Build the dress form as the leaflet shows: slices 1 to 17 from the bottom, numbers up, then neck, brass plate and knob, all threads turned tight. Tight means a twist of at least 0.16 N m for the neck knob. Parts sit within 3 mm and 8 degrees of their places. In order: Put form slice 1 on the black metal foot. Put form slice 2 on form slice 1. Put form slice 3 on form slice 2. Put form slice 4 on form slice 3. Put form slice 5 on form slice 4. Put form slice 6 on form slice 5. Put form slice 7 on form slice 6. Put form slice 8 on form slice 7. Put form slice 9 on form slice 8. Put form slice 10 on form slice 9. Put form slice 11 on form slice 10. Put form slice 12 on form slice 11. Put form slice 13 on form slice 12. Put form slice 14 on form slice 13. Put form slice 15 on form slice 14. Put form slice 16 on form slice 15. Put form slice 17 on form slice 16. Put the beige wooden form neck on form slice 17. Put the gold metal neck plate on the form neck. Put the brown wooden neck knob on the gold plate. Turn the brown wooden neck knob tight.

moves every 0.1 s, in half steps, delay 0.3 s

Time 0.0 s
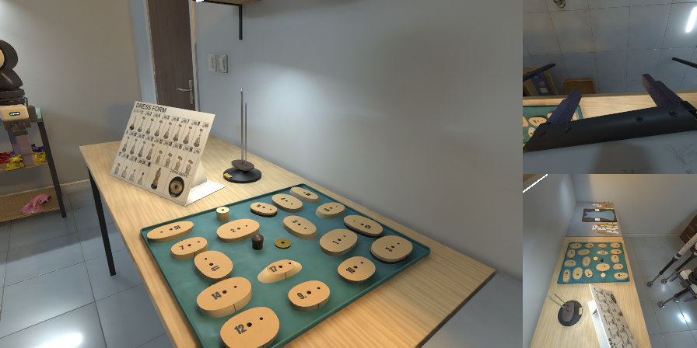C522 R358564420500600501428500569110e276525387

hold
R500494500
R500480500e500482500
R500464500e500464500
R500452500e500454500
R500450500e500454500
R500452500e500454500
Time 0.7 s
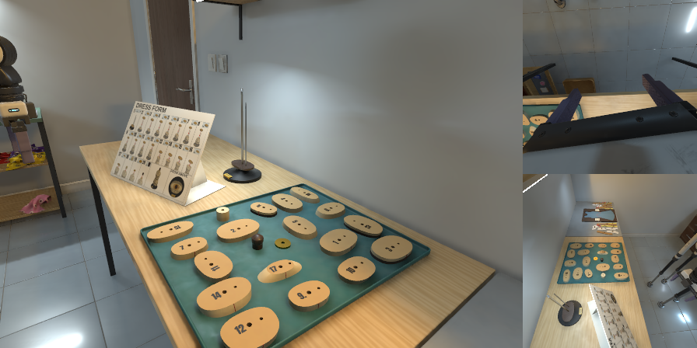C522 R358560420500600501428500569110e276521387

R500460500e500456500
R500472500e498464500
R500488500
hold
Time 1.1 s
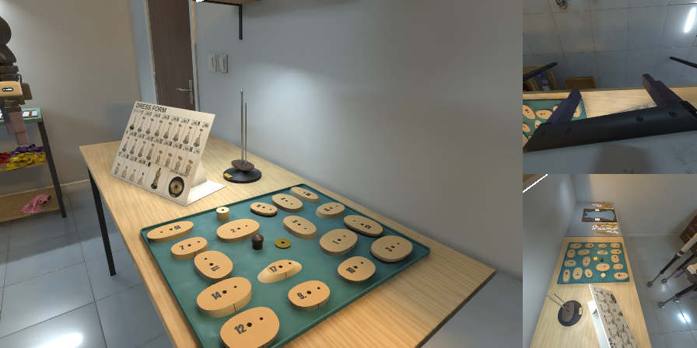C522 R358549420500600501428500569110e276511387

hold
hold
hold
hold
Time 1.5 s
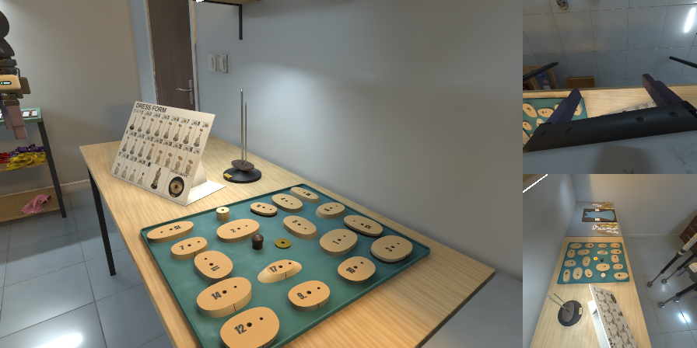C522 R358548420500600500428500569110e276509387

R504500498
R512502493498500496500
R521504489493498492500e502500502
R533504482491496489500e502496502
R542504475489496485500e504498504
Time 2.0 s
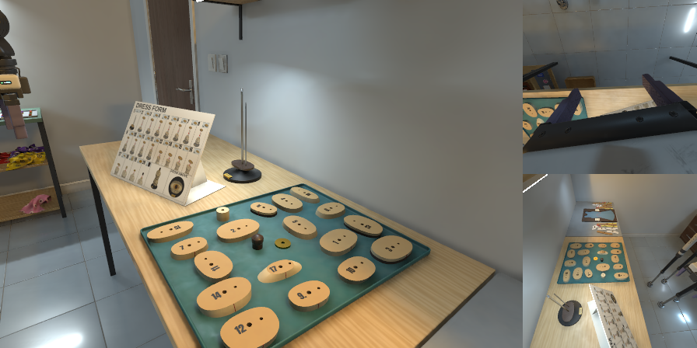C522 R359548420501600500428501569110e276509387

R554504468485496481500e509502507
R564502462480494477500e511504509
R571496455476490476500e515500511
R579492447472488474500e511500509
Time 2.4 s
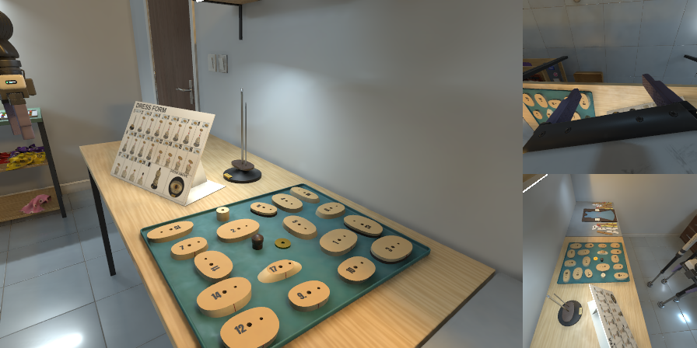C522 R368549414512599492426515566110e278509388

R584486440468484472500e515500511
R590478436462482470500e517504513
R596468434458478471500e517502513
R598458433452474471500e521504515
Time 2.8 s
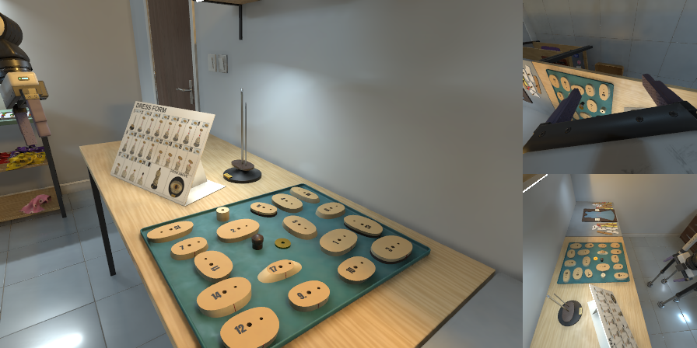C522 R385548403532591475426541554110e281508390

R598448435444470474500e521502515
R598438443438466476500e523500515
R599430453432462478500e523502515
R596426466427460483500e527504516
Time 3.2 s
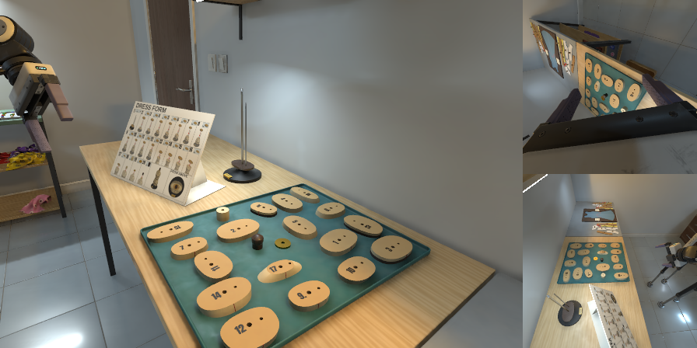C522 R406539389556569454431569520110e286508394

R595426482421456489500e527502516
R592432502415454494500e529502516
R588444520412452500500e529506516
R583460539410448506500e531506516
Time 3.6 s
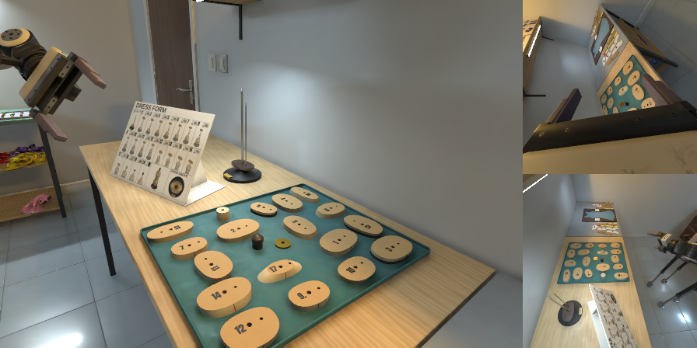C522 R427524382578534447442572462110e292508397

R578482553407446512500e533506516
R570510564403444518500e537506516
R561542570404444526500
R547572569404442532500
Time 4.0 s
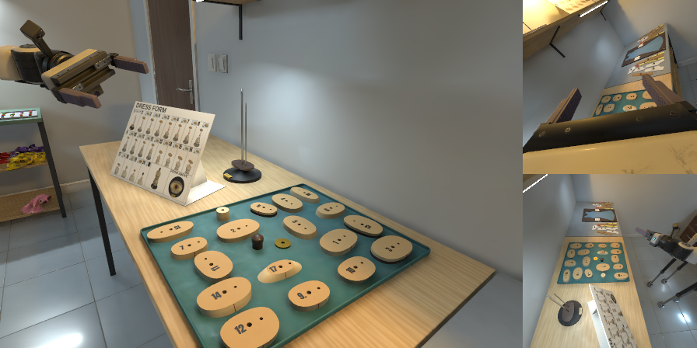C522 R445515389594507467466525409110e300508401

R530600562406440538500e535502512
R511628549409438544500e539502511
R490644535409436550500e541502511
R469648522407430552500e543502511
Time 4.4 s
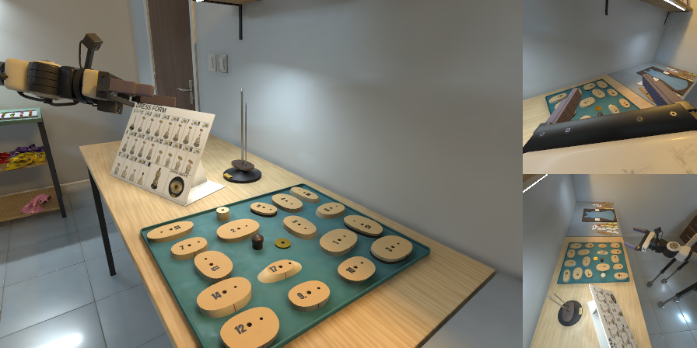C522 R456529403598518502510454412110e308509403

R455638513405422550500e545496509
R452608509411418542500e545494507
R456576507422418533500e538494505
R460552501432420529500e538490503
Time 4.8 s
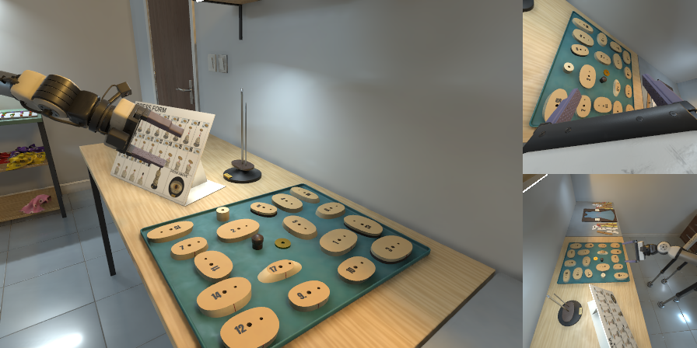C522 R451559409577560521564426478110e316509406

R462540495438420526500e536488502
R461532489444420526500
R461524481450422527500
R460518475456424529500
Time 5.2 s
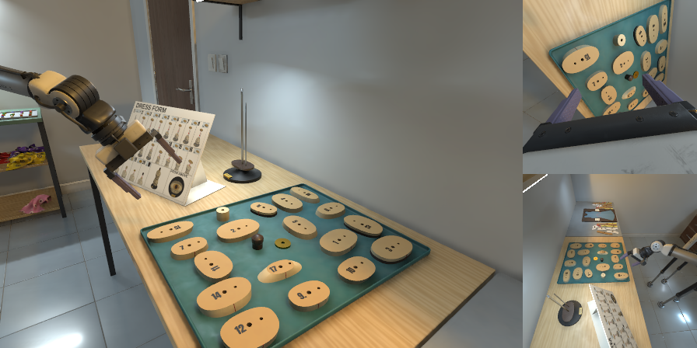C522 R442573409548586519566450556110e324508407

R460512469462428529500
R462504464466432530500
R464498464470434532500
R467492462474438532500
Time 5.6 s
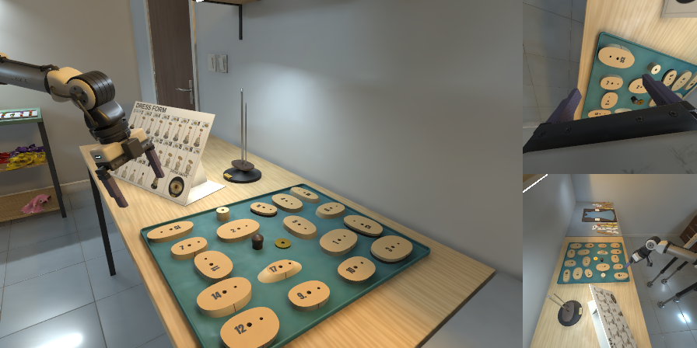C522 R433577404522597507527487595110e331508407

R467488462476444532500
R470484464480450533500
R472482466484454533500e524498498
R476480466486460531500e522500499
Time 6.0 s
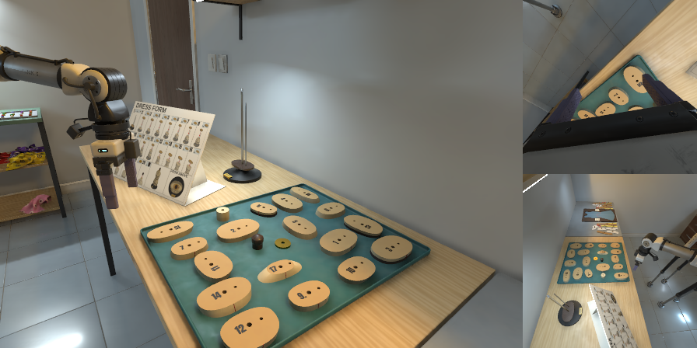C522 R425576395499600491481509598110e336506407

R478480469490464529500e518500499
R480478473492468527500e518500499
R482478477492472525500e514502499
R487480479493478522500e514502499
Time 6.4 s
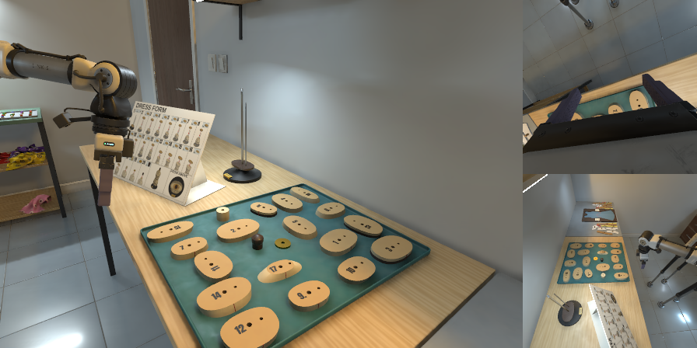C522 R420571388482596478449510586110e341506406

R489482483495482518500e512500499
R491484485497484516500e510500499
R491488491499488514500
R493492492499492510500
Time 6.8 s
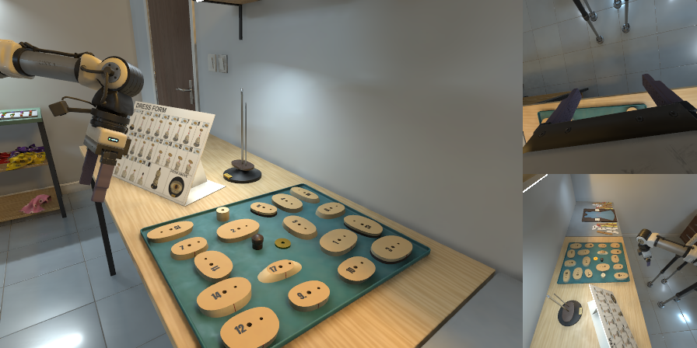C522 R417567383471591469434505575110e343506406

R496494496
R498496498498498502500
hold
hold
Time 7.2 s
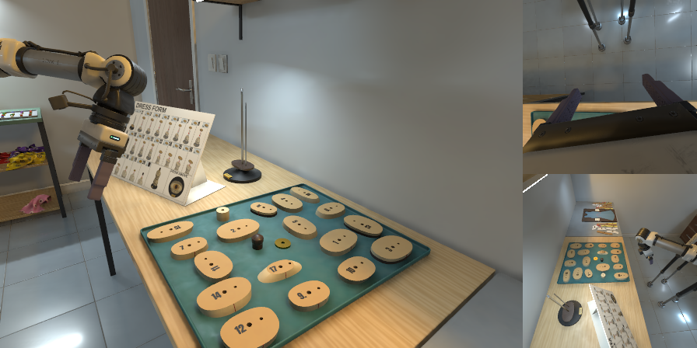C522 R415565382467588466428500570110e345505406

B501500500
B506499498
B516496495
B527494492
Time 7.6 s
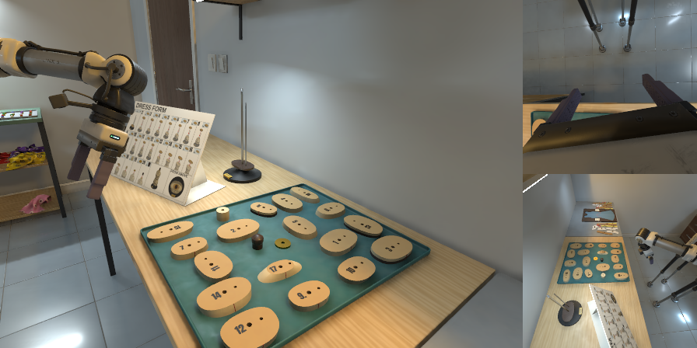C522 R415565382467588465428500569110e345505406

B537491489
B546489486
B553487483
R502502500 B559486481
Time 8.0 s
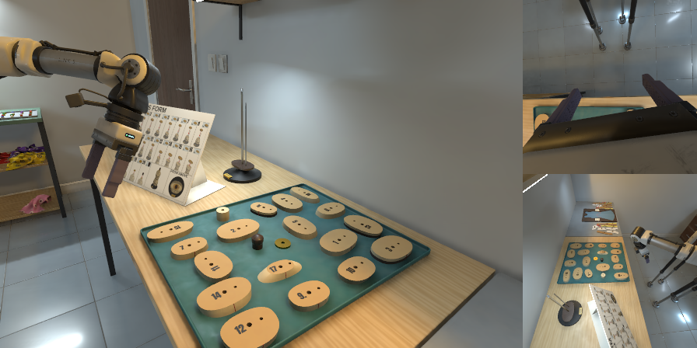C522 R427565385466588466430500571110e357505411

B563485480
B565485480
B565484480
B564485480
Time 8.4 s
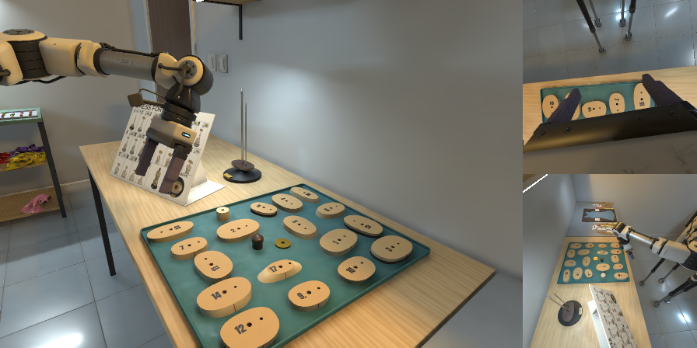C522 R454565391464588468434500575110e386505420

B561485481
R500500500 B556487483
B549488485
B541490487
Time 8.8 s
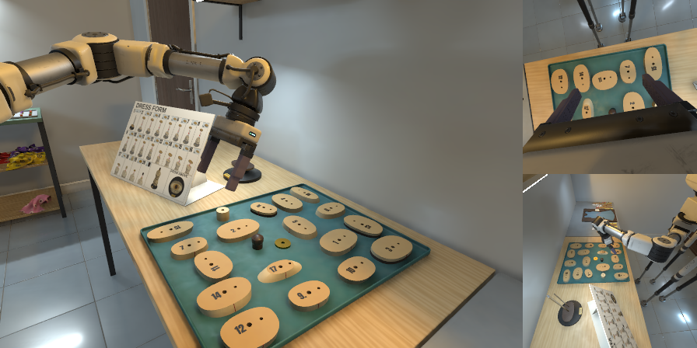C522 R485565396462588470438500579110e419505429

B531493490
B521496493
B511498497
hold
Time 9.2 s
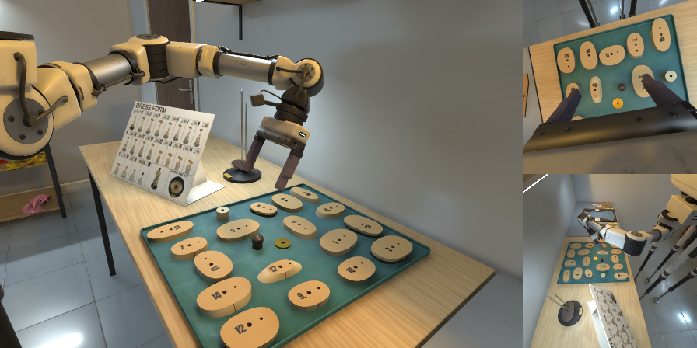C522 R506565398461587472441500581110e441506434

hold
hold
hold
hold
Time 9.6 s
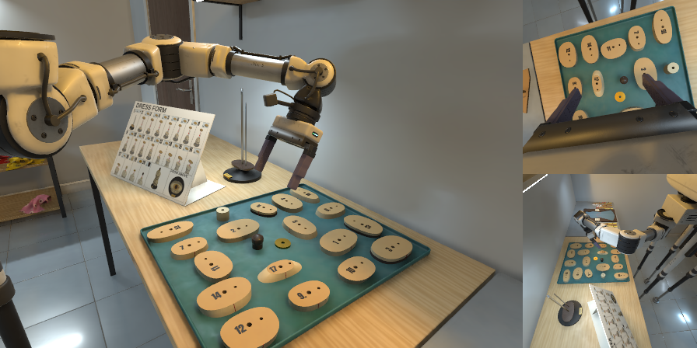C522 R509565398461588472442500581110e444506435

hold
R500500500500500500474
R508506501502500498500
R518514505504498496500
R533528508507496491500
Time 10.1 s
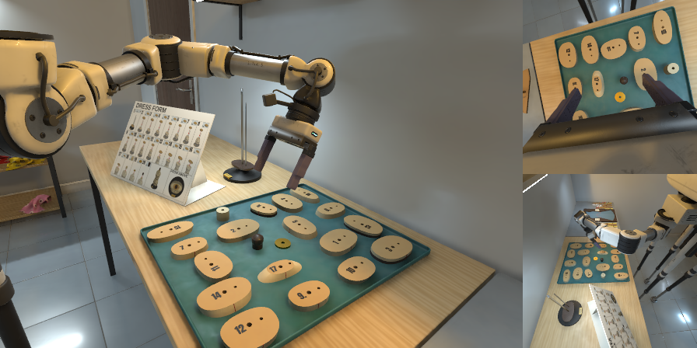C522 R509565398461588472442500581110e444506435

R549542513509494487500
R567556518513492483500
R584568521517490479500e541520487
R594576524518488475500e545524485
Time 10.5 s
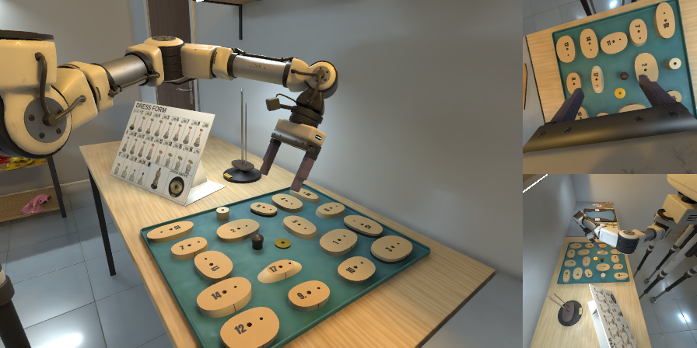C522 R514569400466590474440500580085e447508435

R598580528520488475500e545528483
R596578528521490477500e549530479
R590572524521490479500e547528477
R576560521519490481500
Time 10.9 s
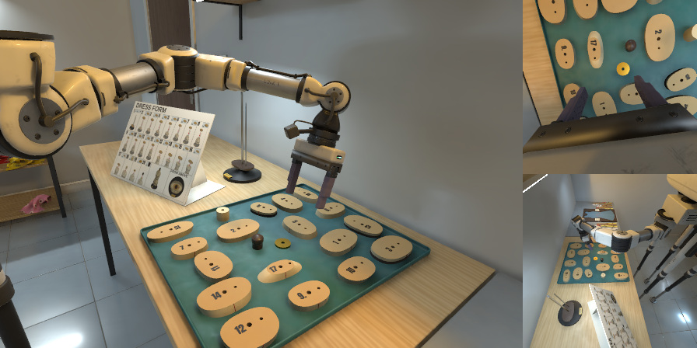C522 R532584405481597484434500575084e457514431

R559546516515492483500
R541532511509496489500
R525518508506498494500
R512508503
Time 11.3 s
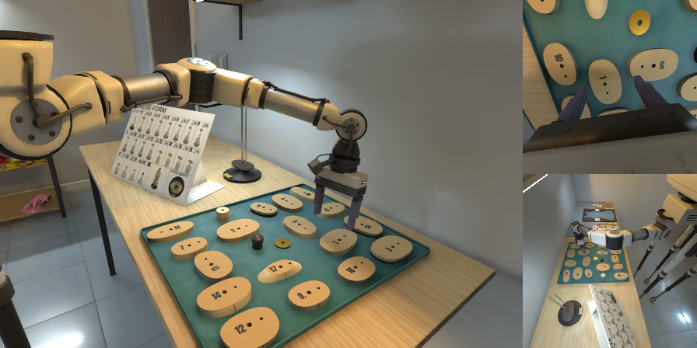C522 R550598410496600496429500571084e466520427

hold
R500500500
hold
hold
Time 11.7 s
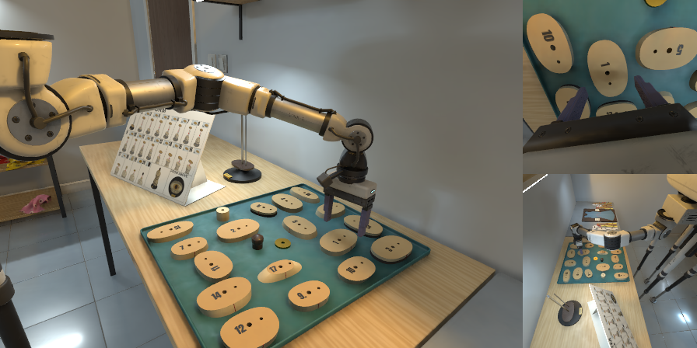C522 R555602411500600500428500570084e468522425

R498504498
R496512496502500500500
R491524493502502500500
R489534491e496512502
R489538491e498512502
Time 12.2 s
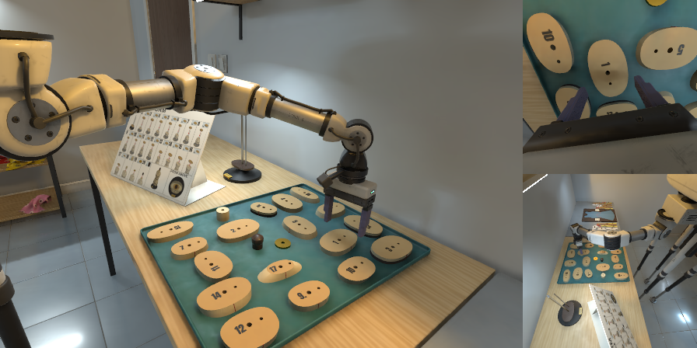C522 R554602411500600500428500570084e468522426

R491536493e500512500
R496528496
R498520498
hold
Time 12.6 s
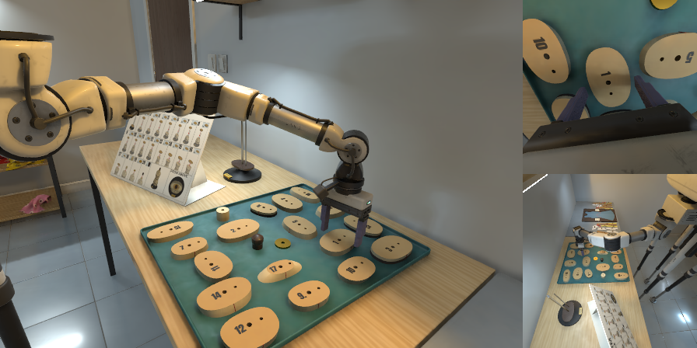C522 R552609409500600501429500570084e467525426

hold
hold
R498504500500500500484
hold
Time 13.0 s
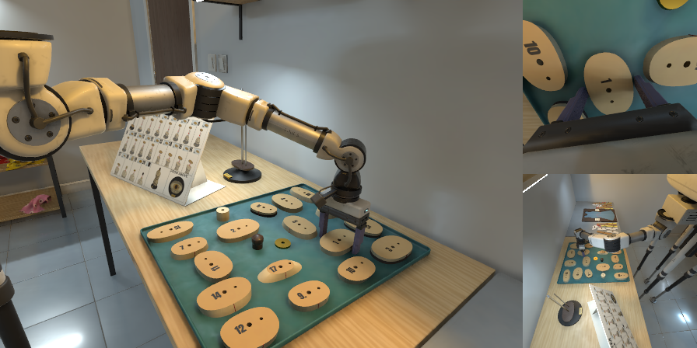C522 R552612409501600501429500570084e467526426

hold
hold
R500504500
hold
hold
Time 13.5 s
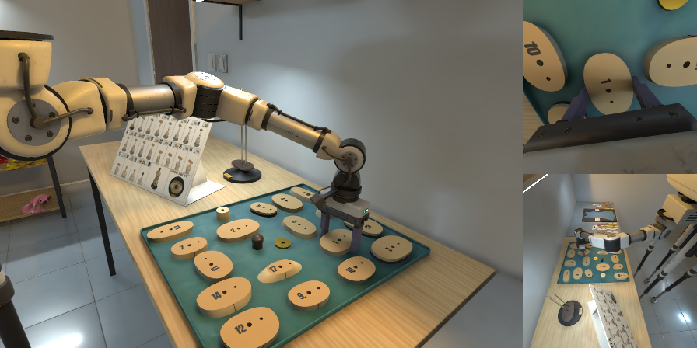C522 R552612409501600501429500570072e467526426

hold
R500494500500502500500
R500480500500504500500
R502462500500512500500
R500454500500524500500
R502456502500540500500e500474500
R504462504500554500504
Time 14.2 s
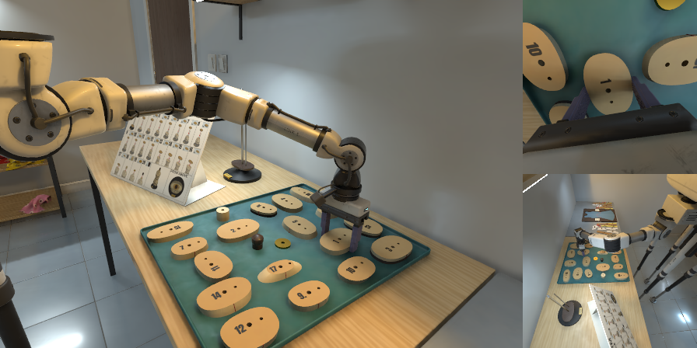C522 R552610409501600501431500572072e467524426

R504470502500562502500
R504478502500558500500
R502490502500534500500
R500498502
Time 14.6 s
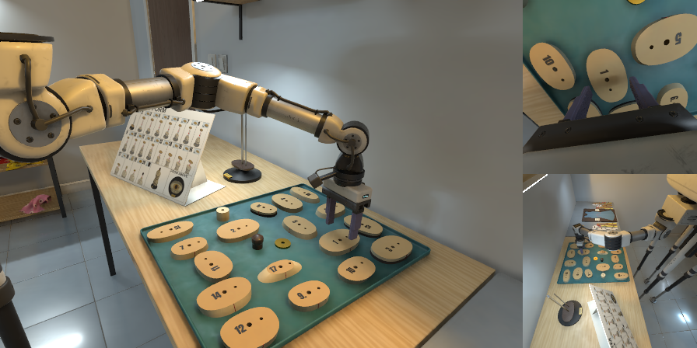C522 R552601409501600501458500591068e466520427

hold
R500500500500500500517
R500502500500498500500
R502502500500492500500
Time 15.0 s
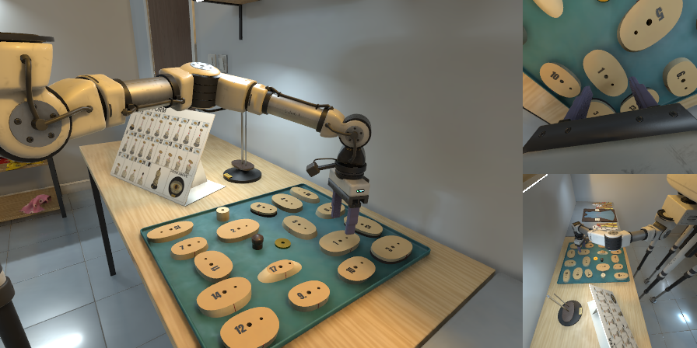C522 R553599409501600501478499598067e466520427

R504504502500484500500
R504506502500476500500
R506508502500470500500
R506508502500466500500
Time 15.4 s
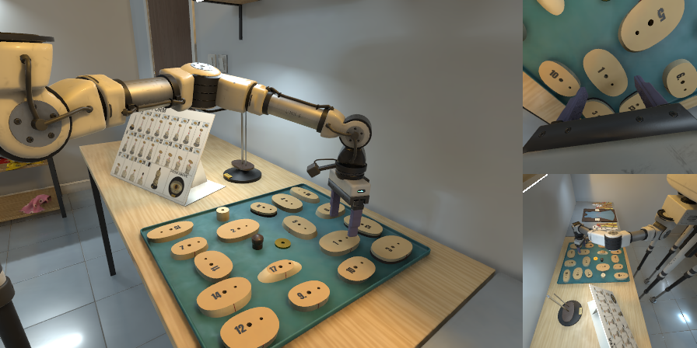C522 R553599409501600501472499596084e466521427

R506508502500468500500e506498496
R506508500500472500500
R504504500500480500500
R502502502500488500500
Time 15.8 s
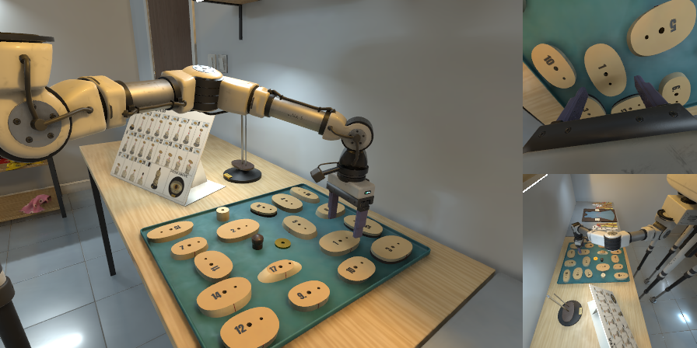C522 R554601410500600501451500587084e467522426

R502500502
hold
hold
hold
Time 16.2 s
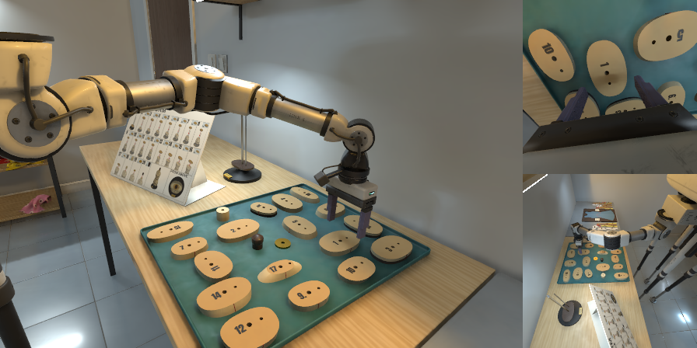C522 R555601410500600501442500581084e468522425

R498506498
R496514496
R492526495
R487534493
R487538491498502500500
R491538493
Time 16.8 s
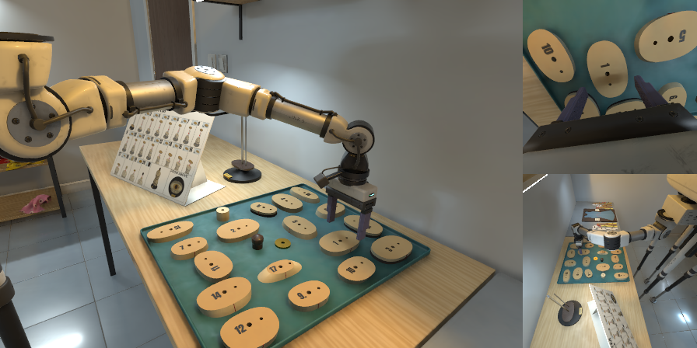C522 R555603409500600501442500581084e468523426

R496530496500500500500e502508502
R498518498
R500508498
hold
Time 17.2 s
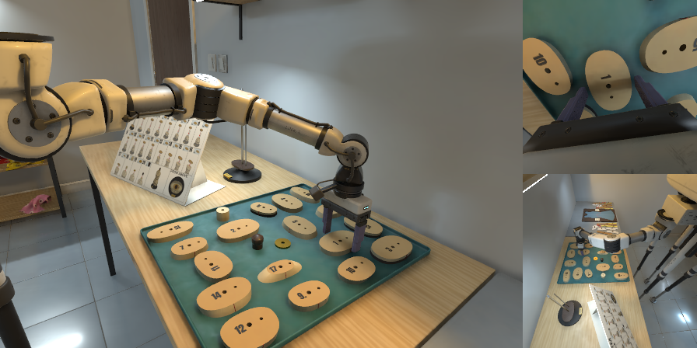C522 R552611408500600500443500582084e467527426

hold
R498506500498500500483
hold
hold
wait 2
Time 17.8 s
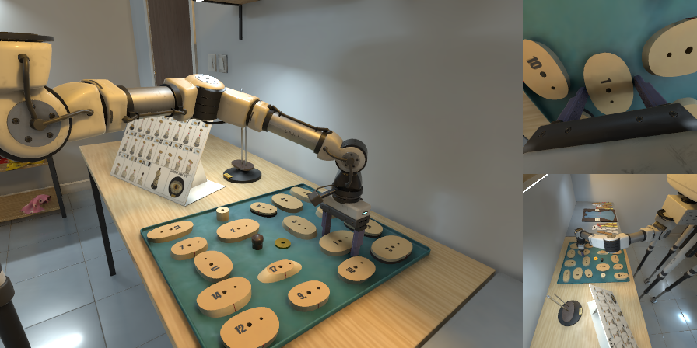C522 R552612408501600501442500582084e467527426

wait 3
R500494498
R500480498500502500500
R502462500500512500500
R502452500500524500500
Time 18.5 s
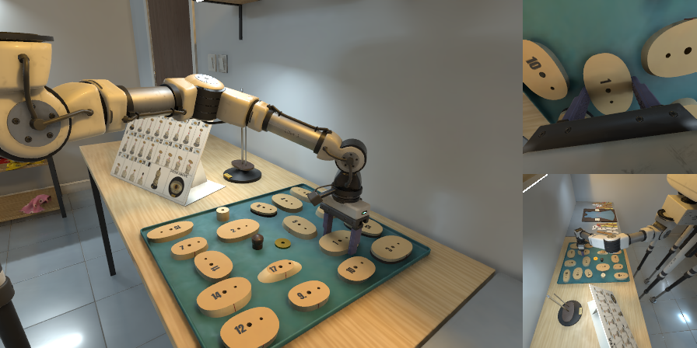C522 R552612408500600501442500582072e467527426

R502454502500538500500
R504460504500552500500e498476500
R504468506500562500500e498482500
R504474504500566500500e498490500
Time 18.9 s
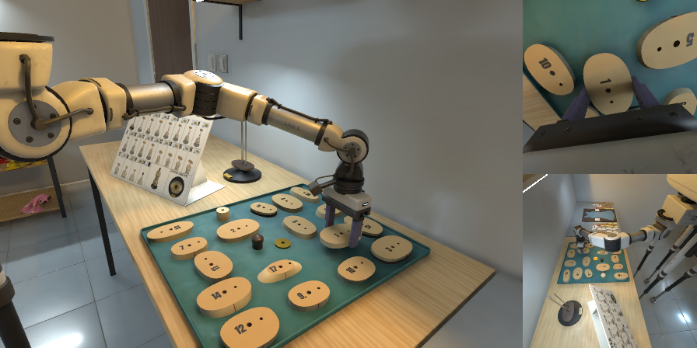C522 R552604408501600500453500588072e466523427

R504482504500566500500e498496500
R506488504500568500500e502496498
R506494504500568500500
R504498504500568500500
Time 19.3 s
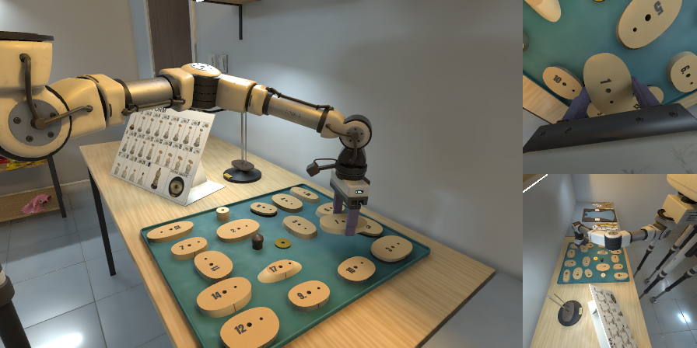C522 R553598408501600500498500600072e466520427

R504506504500568500500
R504512504500568500500e504510498
R504516504500568500500e502508498
R504520504500566500500e502512498
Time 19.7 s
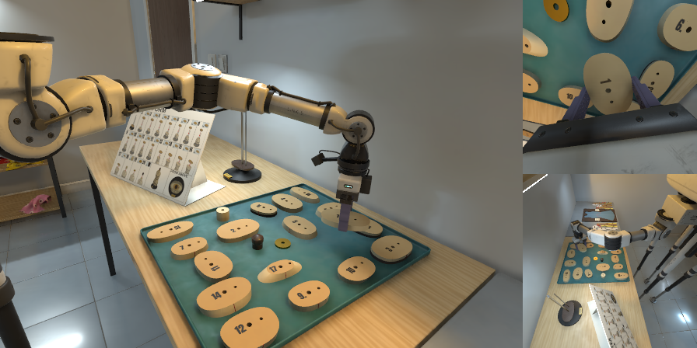C522 R554597409500600500547500588072e467522426

R504530504500562500500e506518498
R504536504500554498500e504520498
R504542502500540498500
R502542502500528500500
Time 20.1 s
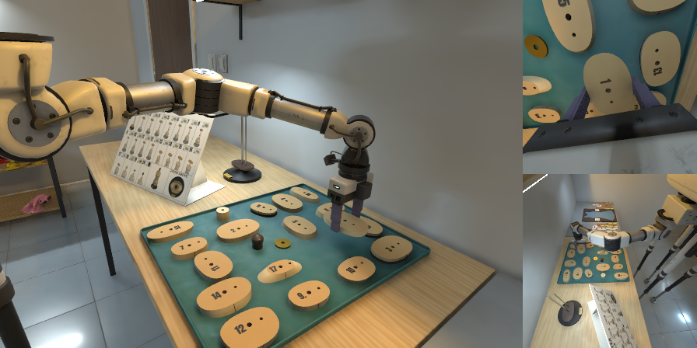C522 R555601410500600500583500555072e468525426

R500538502500514500500
R500530500500504500513
R500516500
hold
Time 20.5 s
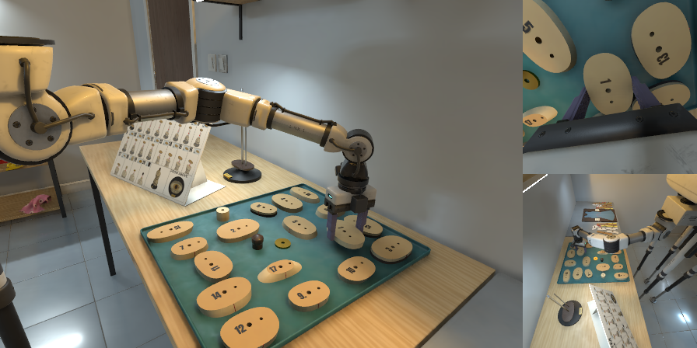C522 R556610411500600500595500530072e469530425

R500502500500500500500
hold
R500502500
hold
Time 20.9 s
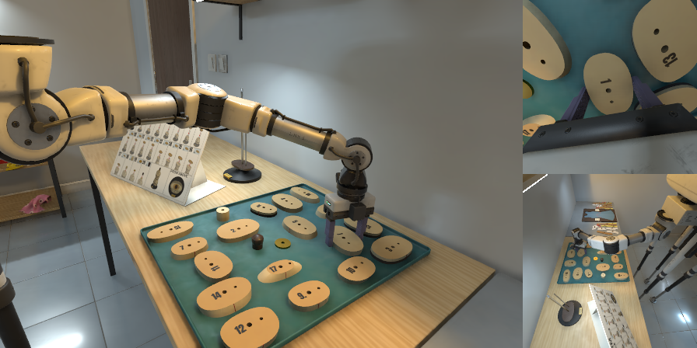C522 R556612411500600500595499530085e469531425

hold
R500500502510500503500
R498498504525500508500e529472480
R496498506547500515500
R497496510566500522500
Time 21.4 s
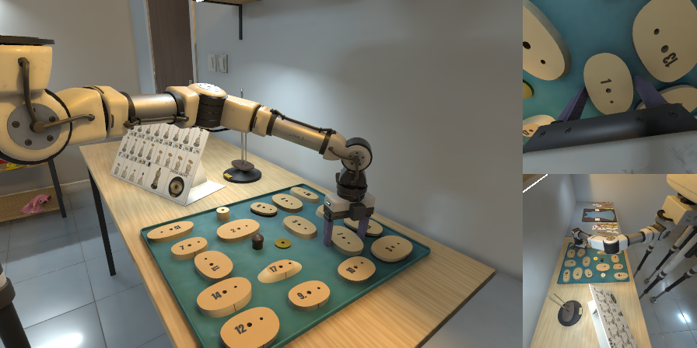C522 R556612411500600503595499530085e470531424

R497498508576500525500
R498498506578500525500e590500400
R500498504564500522500
R502498502545500517500
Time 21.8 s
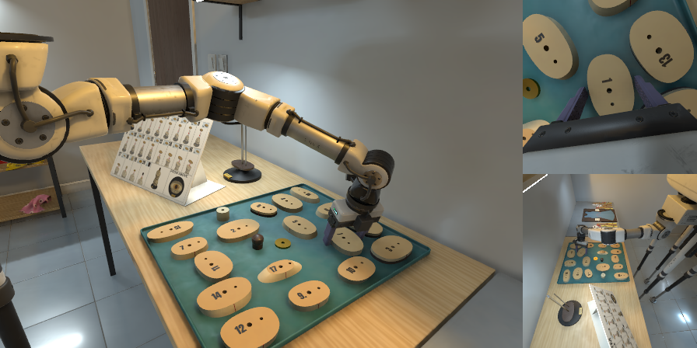C522 R555611412487588545595499530085e484525412

R500500500525500510500
hold
hold
hold
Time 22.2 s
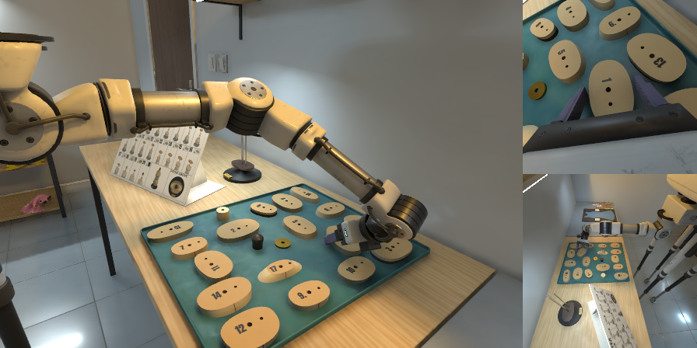C522 R556610412477564573595500530085e495528396

hold
R500504500
R498506500498500500483
R498508500
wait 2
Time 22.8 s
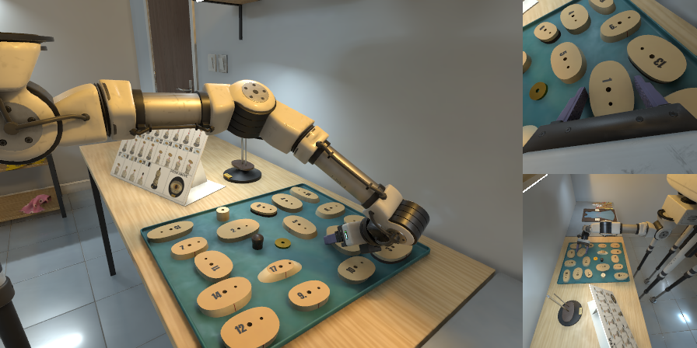C522 R555610412477564574595499530085e495528396

hold
hold
hold
hold
